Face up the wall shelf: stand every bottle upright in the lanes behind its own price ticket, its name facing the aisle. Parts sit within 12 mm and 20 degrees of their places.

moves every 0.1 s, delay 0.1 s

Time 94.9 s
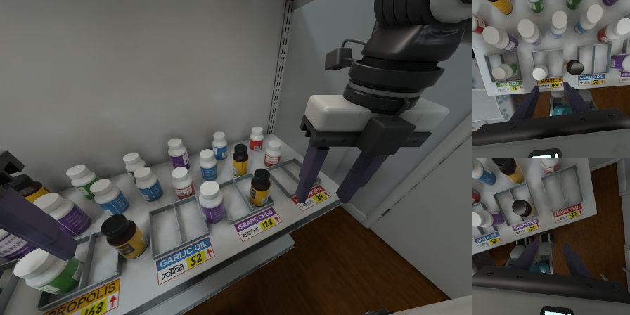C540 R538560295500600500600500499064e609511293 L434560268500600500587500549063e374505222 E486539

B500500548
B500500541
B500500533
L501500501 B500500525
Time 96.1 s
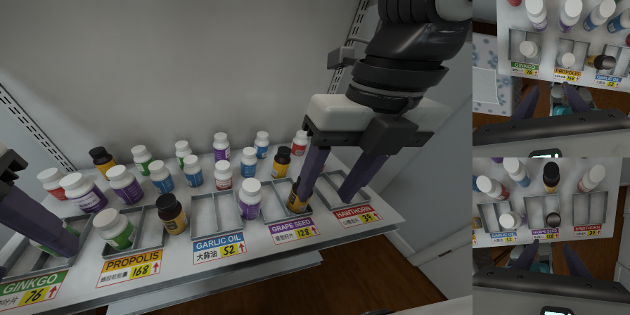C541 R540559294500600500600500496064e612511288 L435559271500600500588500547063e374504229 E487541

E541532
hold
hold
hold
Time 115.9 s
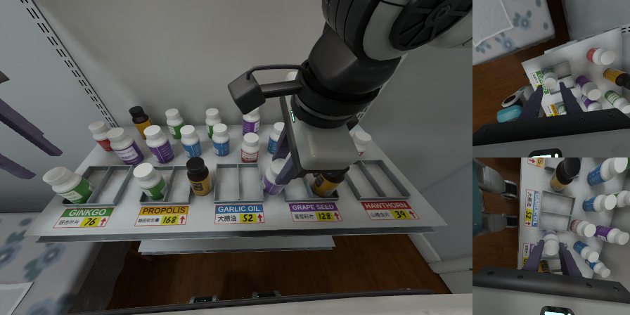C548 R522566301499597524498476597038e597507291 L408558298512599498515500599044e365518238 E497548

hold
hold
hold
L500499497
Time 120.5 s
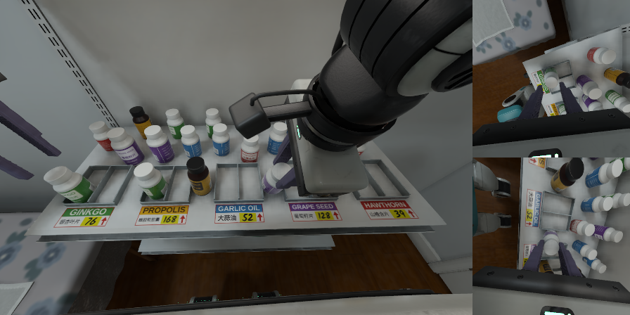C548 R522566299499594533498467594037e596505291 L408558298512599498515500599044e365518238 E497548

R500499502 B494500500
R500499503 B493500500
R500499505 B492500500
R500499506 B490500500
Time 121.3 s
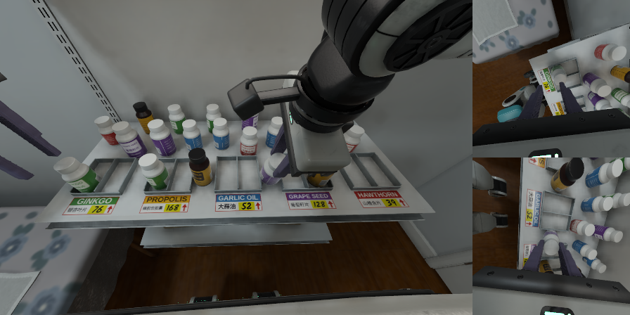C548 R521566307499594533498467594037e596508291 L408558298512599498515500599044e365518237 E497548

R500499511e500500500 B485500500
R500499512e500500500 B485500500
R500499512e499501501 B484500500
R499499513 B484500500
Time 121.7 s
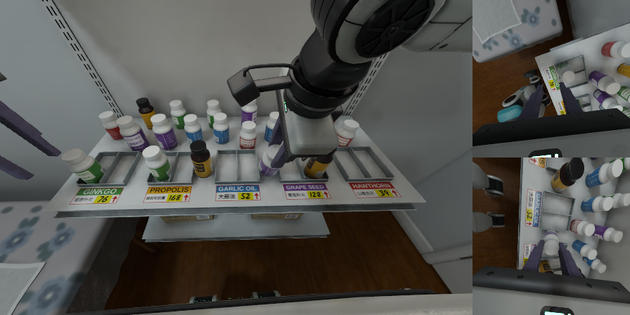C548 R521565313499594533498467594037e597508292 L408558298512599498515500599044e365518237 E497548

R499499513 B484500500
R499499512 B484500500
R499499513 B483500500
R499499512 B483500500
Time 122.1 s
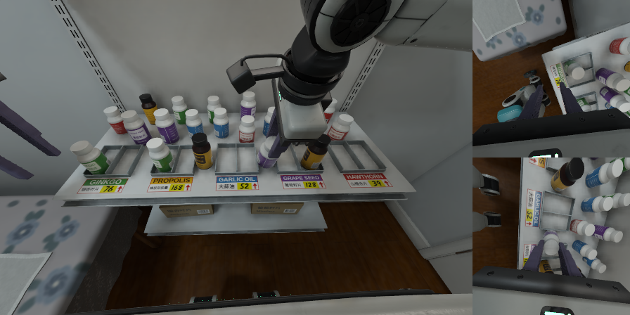C548 R520565320499594533498467594037e596509293 L408558298512599498515500599044e365518238 E497548

R500499512 B484500500
R500499511 B485500500
R500499510 B486500500
R500499509 B486500500
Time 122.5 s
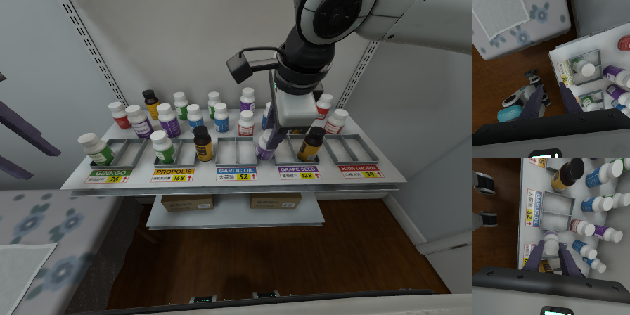C548 R520565327499594533498466594037e595511294 L408558298512599498515500599044e365518237 E497548

R500499509 B487500500
R500499508 B488500500
R500499506 B489500500
R500499505 B490500500
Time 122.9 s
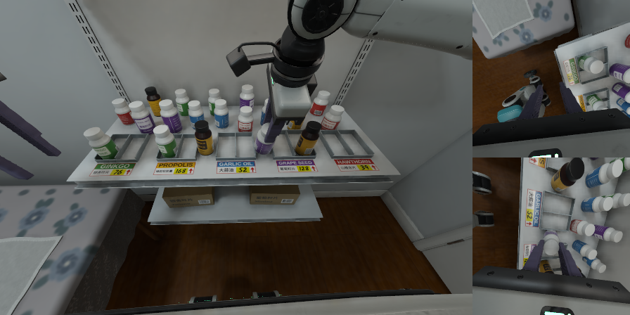C548 R520565333499594534498466594037e594512295 L408558298512599498515500599044e365518238 E497548

R500499504 B492500500
R500499502 B493500500
R500499501 B494500500
R500499500 B495500500
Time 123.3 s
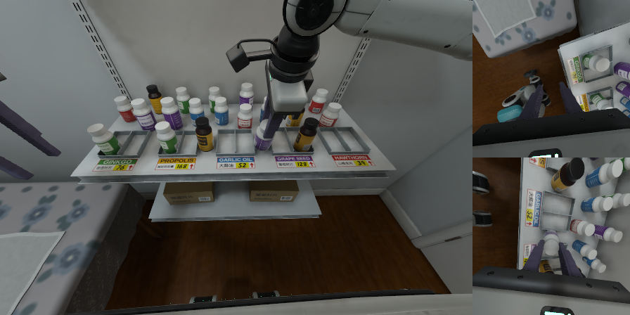C548 R520565336499594534498466594037e593512296 L408558298512599498515500599044e365518238 E497548

hold
R500499496
hold
hold
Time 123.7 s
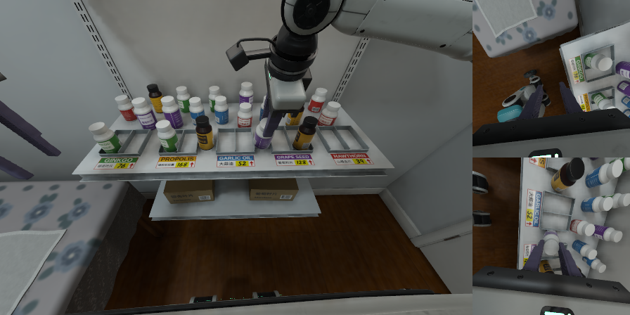C548 R520565337499594534498466594037e592512296 L408558298512599498515500599044e365518238 E497548

R500499498502500500500
R500500497503500500500
R500499496504500500500
R500499495505500500500
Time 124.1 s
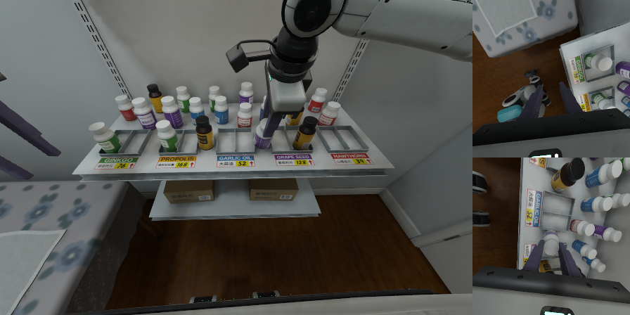C548 R520566337499593536498464593037e593512296 L408558298512599498515500599044e365518238 E497548

R500499495505500500500
R500499494506500500500
R500499493507500500500
R500499492507500500500
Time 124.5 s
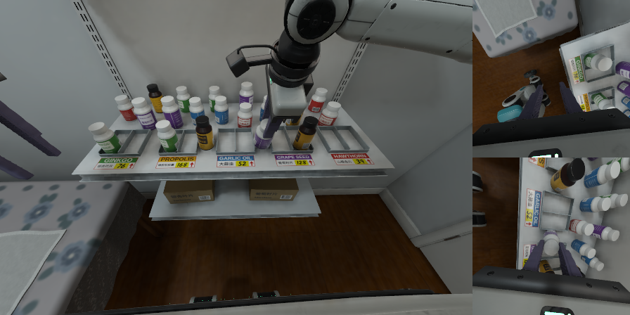C548 R520566336499592540498460592038e594512295 L408558298512599498515500599044e365518238 E497548

R500499492506500500500
R500499491505500500500
hold
R500499491504499500500
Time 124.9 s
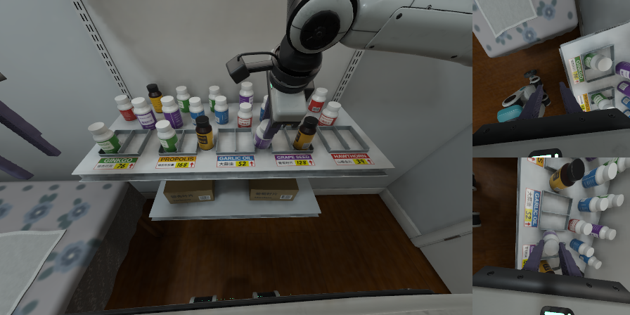C548 R520566336499590543498457590038e594512295 L408558298512599498515500599044e365518238 E497548

hold
hold
R500499491503500499500
R500499491503500499500
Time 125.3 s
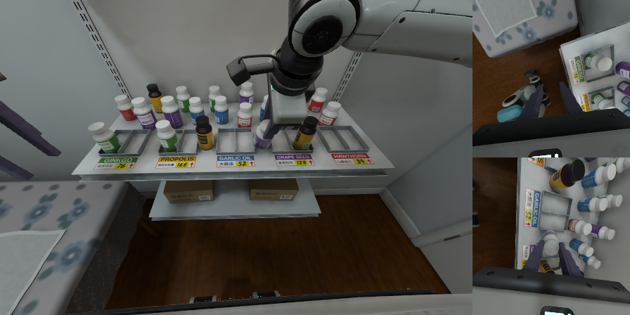C548 R520566336498589545498455589038e595512295 L408558298512599498515500599044e365518238 E497548

R500499491503500500500
hold
R500499491503500500500
hold
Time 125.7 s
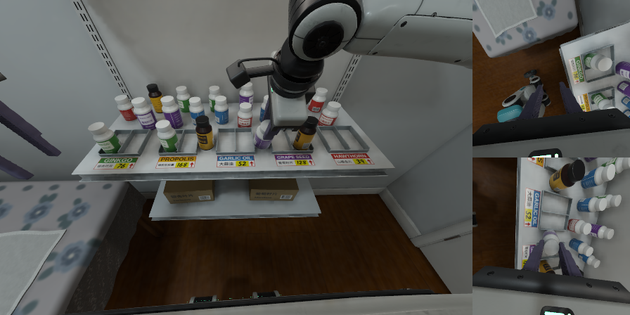C548 R520566335499589546499454589038e595512294 L408558298512599498515500599044e365518238 E497548

hold
hold
hold
R500499491503499500500
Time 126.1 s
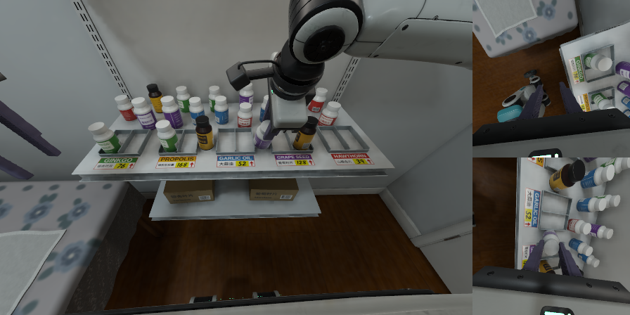C548 R520566335499588547499453588038e595512294 L408558298512599498515500599044e365518238 E497548

R500499490504499500500
R500499490504500500500
R500499490504500499500
R500499490504500499500
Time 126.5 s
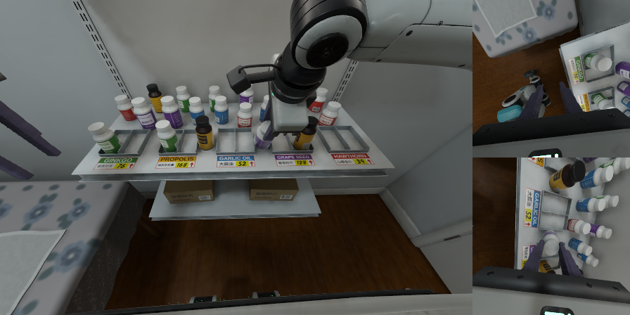C548 R520566335498587549499451587038e595512294 L408558298512599498515500599044e365518238 E497548

R500499490504499500500
R500499490504499500500
hold
R500500489504500499500
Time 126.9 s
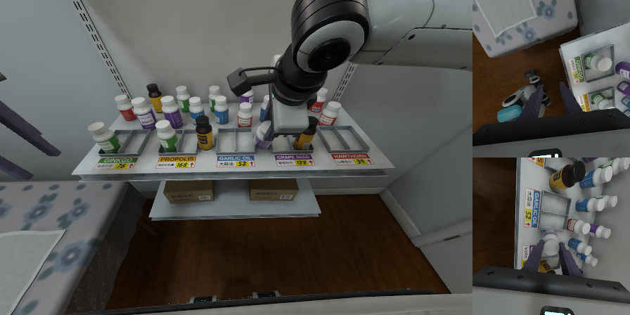C548 R520566334498586550498450586039e596512294 L408558298512599498515500599044e365518238 E497548

hold
R500500489504500499500
hold
R500500489504499500500
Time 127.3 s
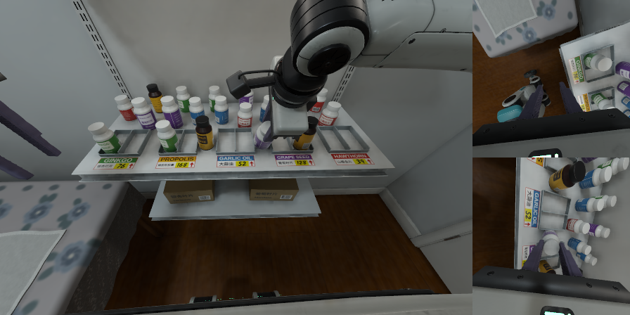C548 R520566334499585552499448585039e596512294 L408558298512599498515500599044e365518238 E497548

R500500489504499500500
R500500489504500499500
R500500489504500499500
hold
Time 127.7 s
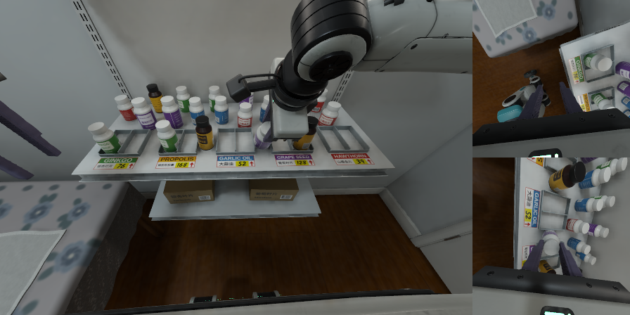C548 R520566334498585553499447585039e596512294 L408558298512599498515500599044e365518238 E497548

R500500489504499500500
hold
R500500489
R500500489503500499500
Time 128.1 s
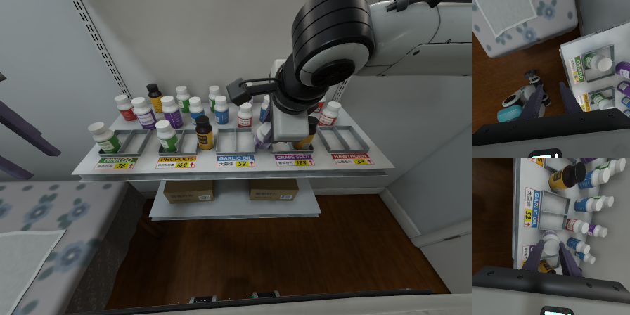C548 R520566333498583555499445583040e596512294 L408558298512599498515500599044e365518238 E497548

R501500489503500499500
hold
R501500489503499499500
hold
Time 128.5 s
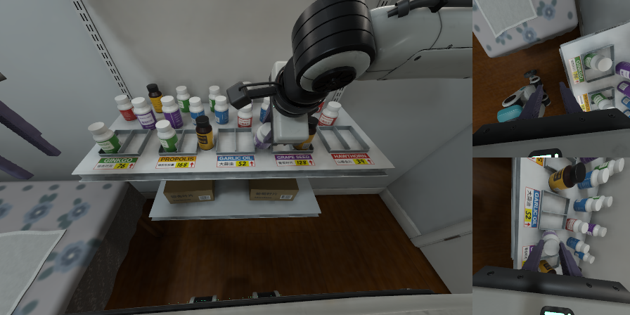C548 R520566333498582557499443582040e596512294 L408558298512599498515500599044e365518238 E497548

R501500489503499499500
hold
R501500489
R501500489502500499500
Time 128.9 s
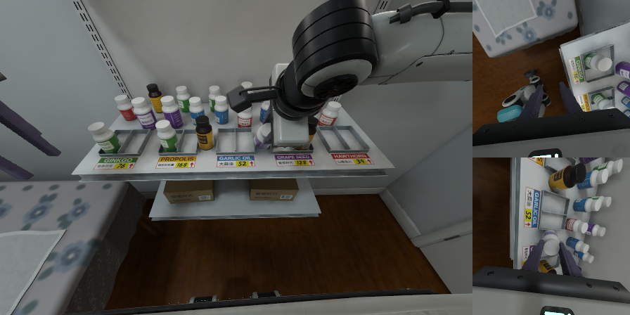C548 R520566333498581558499442581040e596512294 L408558298512599498515500599044e365518238 E497548

R501500489502500499500
R501500489502500499500
R501500489502500499500
R501500489502499499500
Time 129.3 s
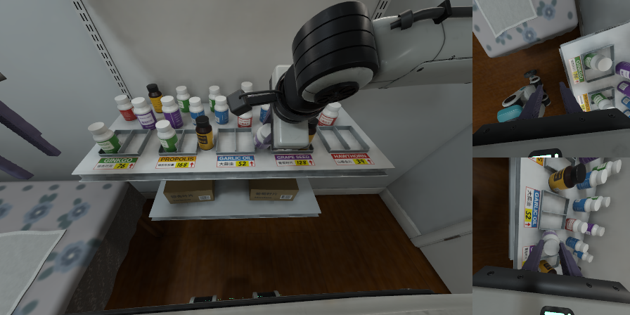C548 R520566332498580560499440580040e596512294 L408558298512599498515500599044e365518238 E497548

R501500489502499499500
R501500489502500499500
R501500489502500499500
R501500489
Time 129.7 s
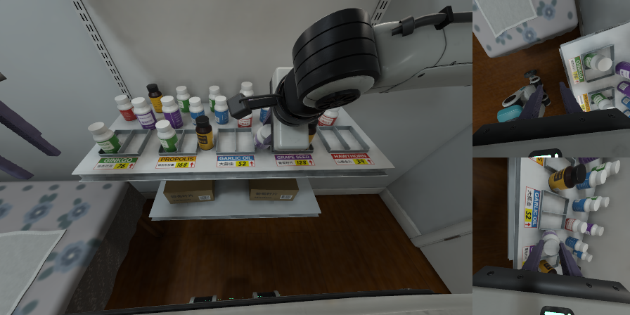C548 R520567332498579561499439579040e596512294 L408558298512599498515500599044e365518238 E497548

R501500489502499499500
R501500489
R501500489502499499500
hold
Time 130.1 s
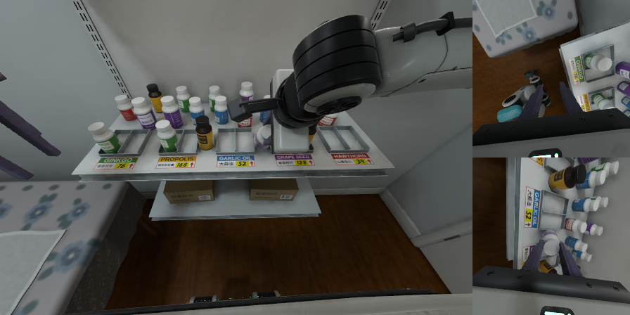C548 R520567332498578562499438578040e596512294 L408558298512599498515500599044e365518238 E497548

hold
hold
R501500489501500499500
R501500489502500499500
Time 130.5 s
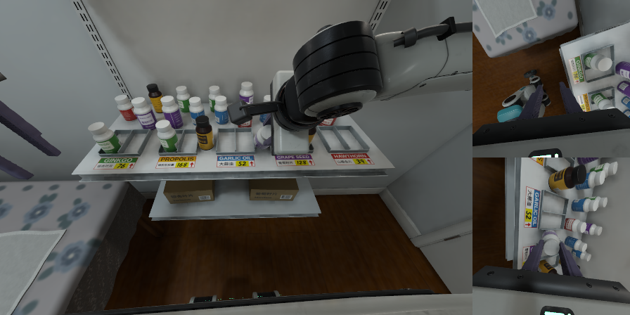C548 R520567332498577564499436577040e596512294 L408558298512599498515500599044e365518238 E497548

R501500489
R501500489
R501500489501500499500
R501500489
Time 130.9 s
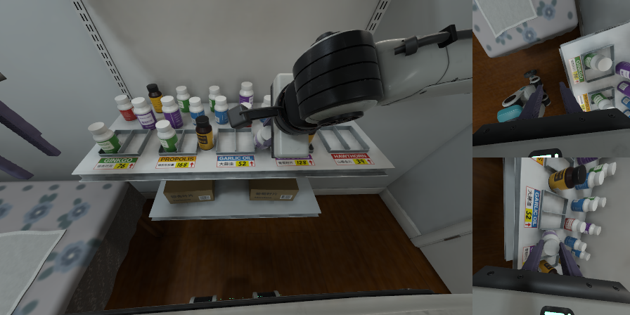C548 R520567331498576565499435576040e596512294 L408558298512599498515500599044e365518238 E497548

R501500489501499499500
R501500489
R501500489501499499500
R501500489
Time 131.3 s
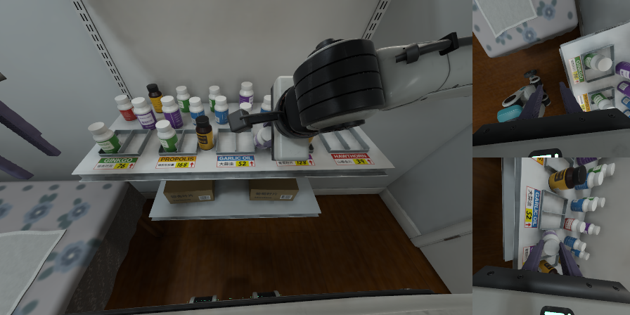C548 R520567330498574567499433574038e596512294 L408558298512599498515500599044e365518238 E497548

R501499491500500500490
R501499491500500500490
R501499491501500500490
hold
